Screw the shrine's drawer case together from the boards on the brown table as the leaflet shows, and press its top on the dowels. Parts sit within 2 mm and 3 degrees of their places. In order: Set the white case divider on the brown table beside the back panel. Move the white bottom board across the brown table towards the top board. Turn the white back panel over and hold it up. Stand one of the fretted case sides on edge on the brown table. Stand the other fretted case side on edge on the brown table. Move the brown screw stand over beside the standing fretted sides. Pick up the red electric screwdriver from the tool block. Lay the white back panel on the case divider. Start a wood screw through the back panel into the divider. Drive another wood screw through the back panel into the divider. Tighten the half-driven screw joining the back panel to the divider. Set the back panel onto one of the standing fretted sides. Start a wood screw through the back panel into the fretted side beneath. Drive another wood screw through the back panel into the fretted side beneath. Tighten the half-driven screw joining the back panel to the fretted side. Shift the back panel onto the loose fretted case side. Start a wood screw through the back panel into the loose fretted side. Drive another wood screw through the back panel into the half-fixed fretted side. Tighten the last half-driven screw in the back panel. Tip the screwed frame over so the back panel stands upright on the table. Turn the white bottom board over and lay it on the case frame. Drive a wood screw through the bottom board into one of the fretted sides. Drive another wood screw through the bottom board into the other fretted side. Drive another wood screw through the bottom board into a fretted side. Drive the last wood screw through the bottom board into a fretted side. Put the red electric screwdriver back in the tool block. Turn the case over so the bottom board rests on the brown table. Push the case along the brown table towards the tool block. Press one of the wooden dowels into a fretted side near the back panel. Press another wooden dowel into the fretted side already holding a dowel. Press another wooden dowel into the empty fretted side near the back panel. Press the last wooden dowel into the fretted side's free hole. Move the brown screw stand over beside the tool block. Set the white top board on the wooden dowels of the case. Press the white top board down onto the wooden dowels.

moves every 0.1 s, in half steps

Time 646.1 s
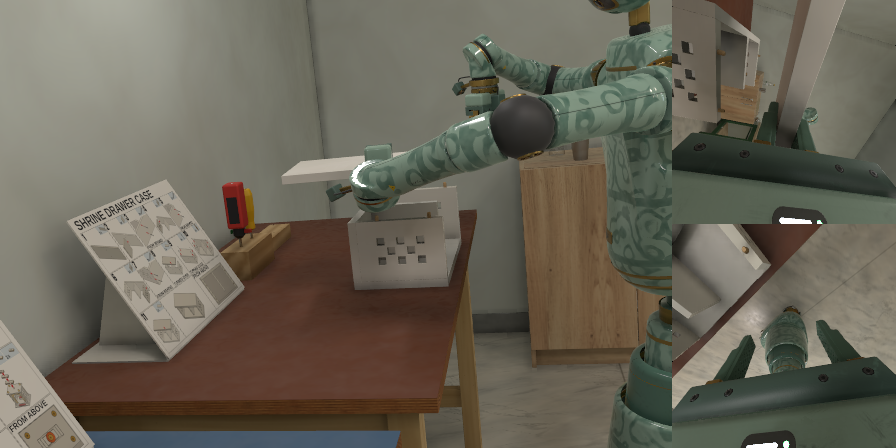C512 R586566727500600500565500576084e637535772 L518558640514501599500400501017e566535542

B519529444
B521533437
B522536430
B524538425
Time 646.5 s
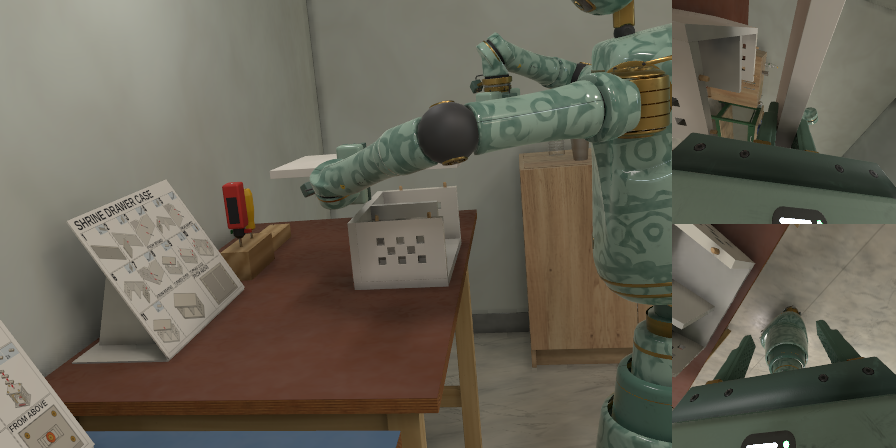C512 R594566728500600500578500562084e652535762 L510558656533501594500400501017e541535549

L503494500506500500500 B526541421
B527542419
B528543417
B528543417
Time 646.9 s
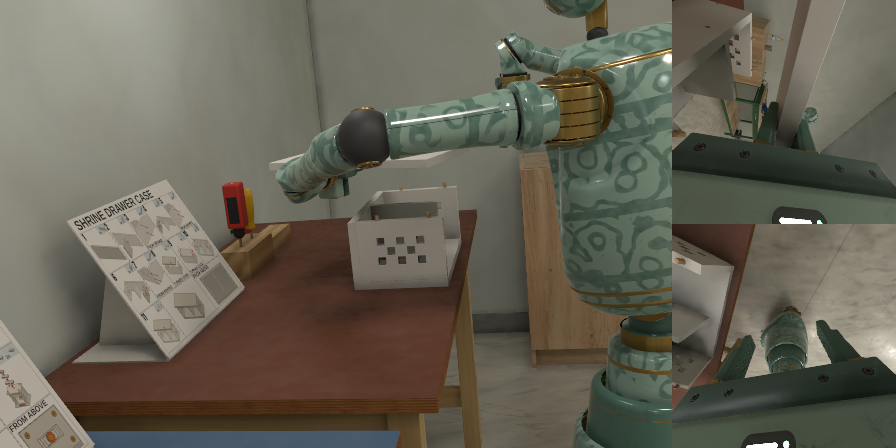C512 R604566726500600500591500542084e669535746 L506558676555500584500400500017e510535565

B528542418
B527541420
B525539423
B523537429
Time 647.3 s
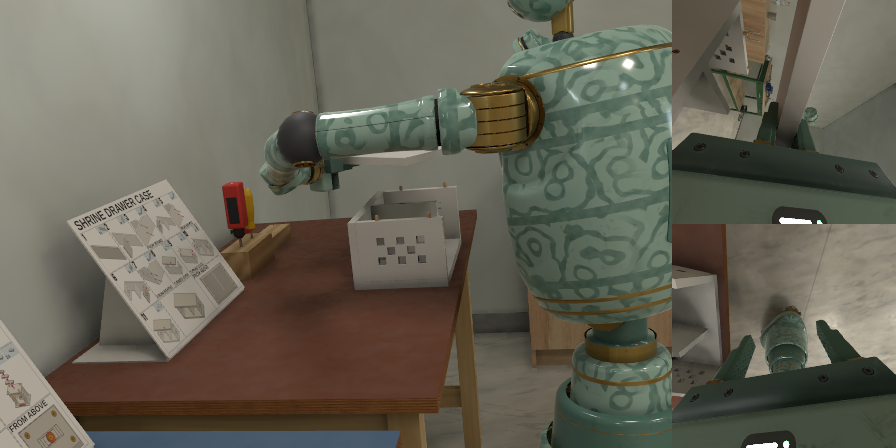C512 R612566723500600500597500523084e681535727 L506558694571500571500400500017e485535588

L504492498 B522534435
B519530441
B517527448
B514523457
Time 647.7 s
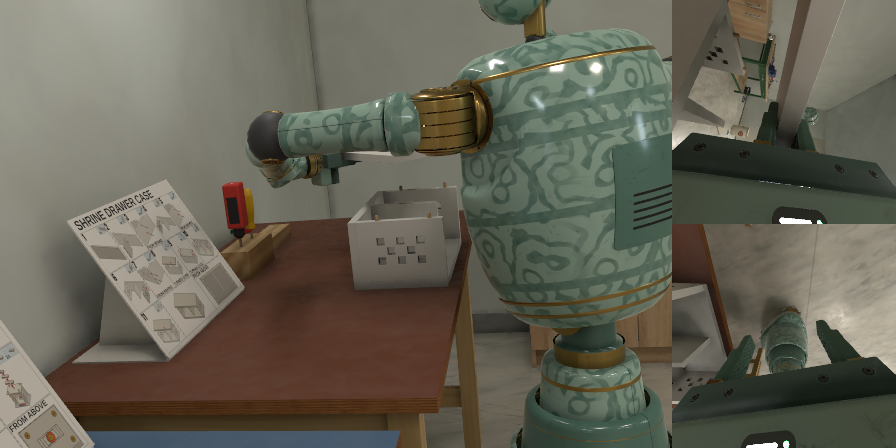C512 R620566719500600500600500503084e687535711 L509558711583500556500400500017e469535609

B510518467
B507512476
B504507486
hold
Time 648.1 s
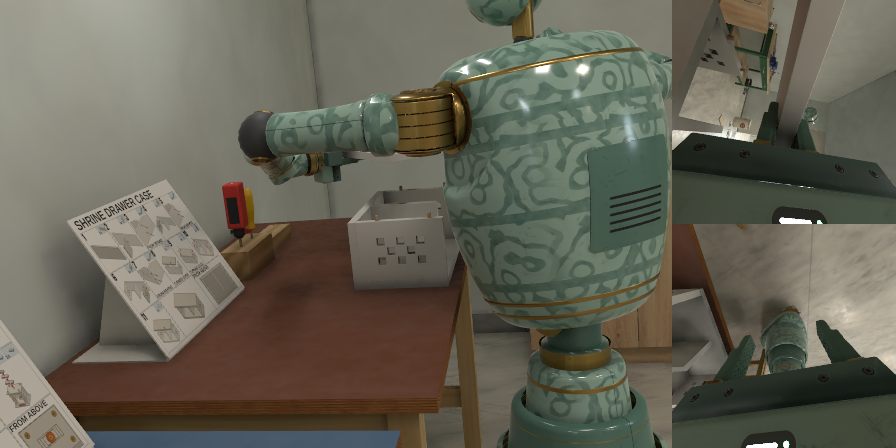C512 R622566717500600500600500497084e689535704 L511558716586500551500400500017e464535619

hold
hold
hold
hold
R486502504499498510466 L501496498
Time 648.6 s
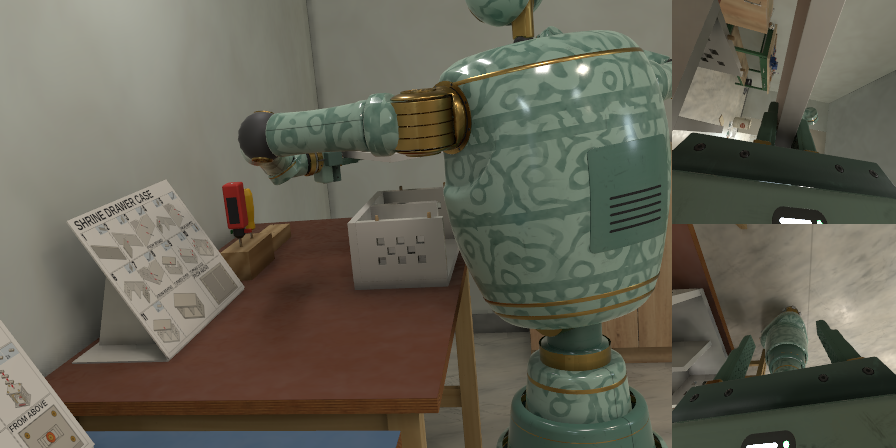C512 R622566717500600500600500497084e689535703 L511558716586500551500400500017e464535619

R468504513498498521500
R440508528495496537500
R415512538493494552500
R399514545494492560500
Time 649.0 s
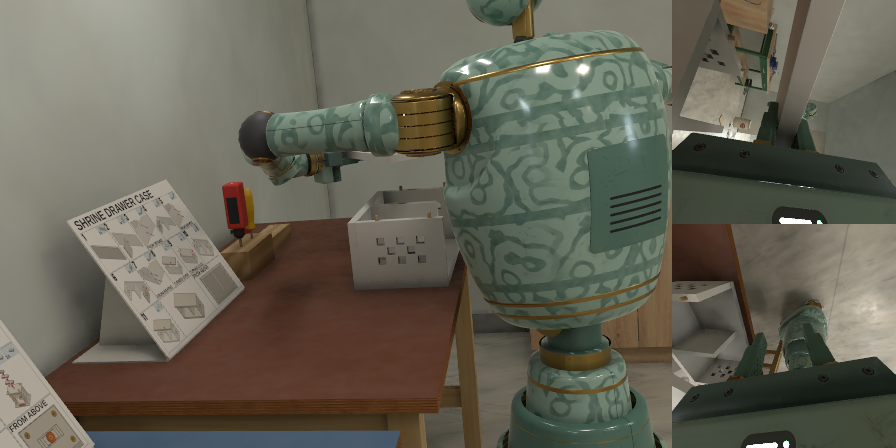C512 R610568723476597495597524500050e687541704 L511558716586500551500400500017e464535619

R393512548494492566500
R395508550494494569500e472574502
R395506550494494569500
R398508550496496567500
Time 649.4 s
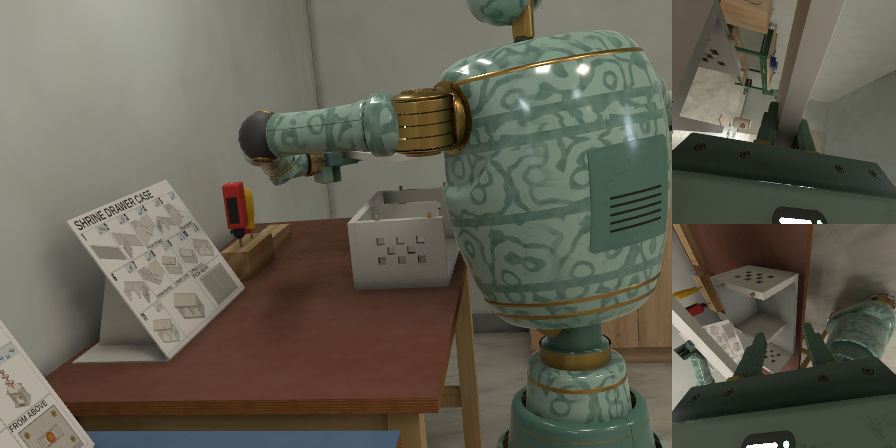C512 R587570733435575487575566502050e681555705 L511558716586500551500400500017e464535619

R398506550497498568500
R399504551497498568500
R400504549498498567500
R405504548498500567500
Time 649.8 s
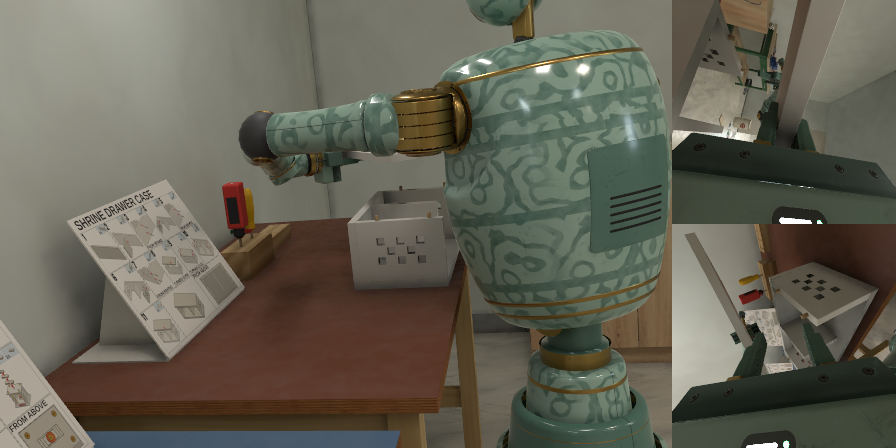C512 R566571744408536483536593501050e665575704 L511558716586500551500400500017e464535619

R413502544498500561500
R435500534500502547500
R458498519500502531500
R481498507500502516500
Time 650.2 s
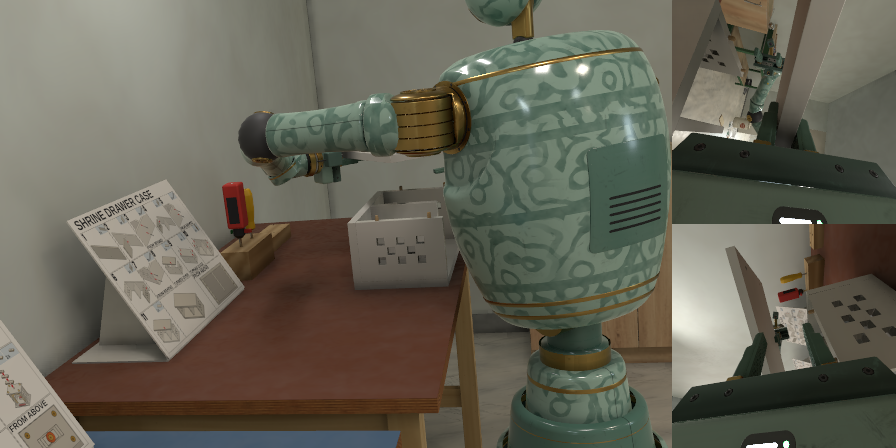C512 R552572752402502483502600500050e646585702 L511558716586500551500400500017e464535619

hold
hold
hold
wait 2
R503496497
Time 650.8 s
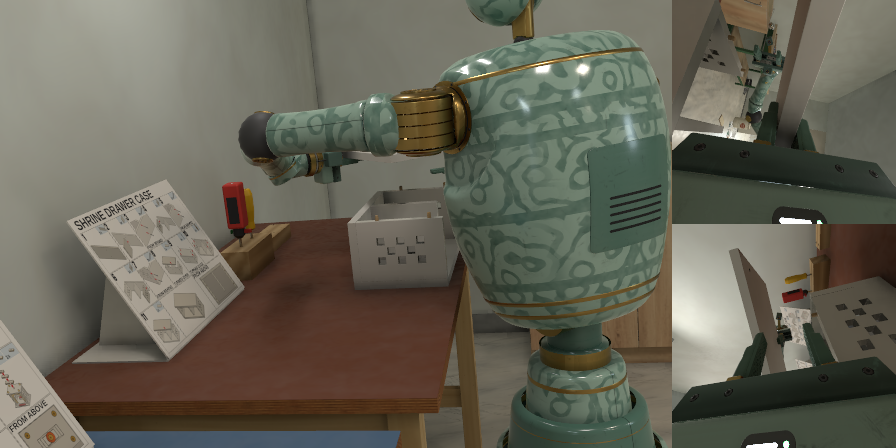C512 R551572752401500483500600500050e644585701 L511558716586500551500400500017e464535619

hold
hold
hold
R494488495500492500500
R486478488500484500500
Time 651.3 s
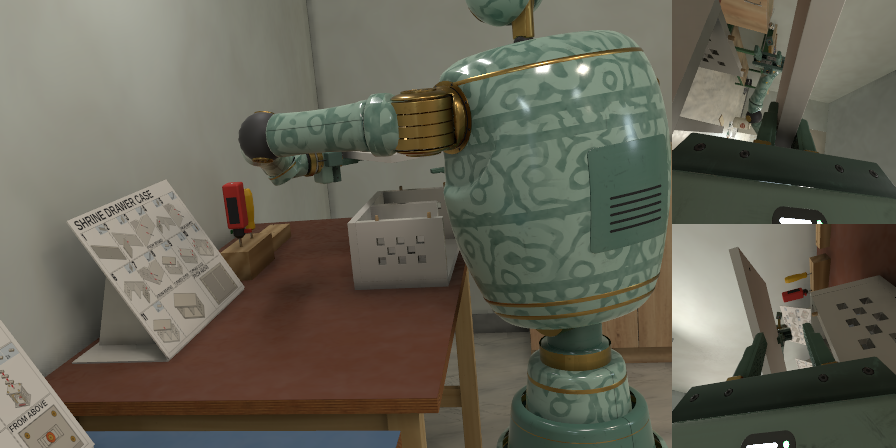C512 R551571752402500481500600500050e644585702 L511558716586500551500400500017e464535619

R476466482500476500500
R470458477500472500500
R468454476500468500500
R468456476500468500500
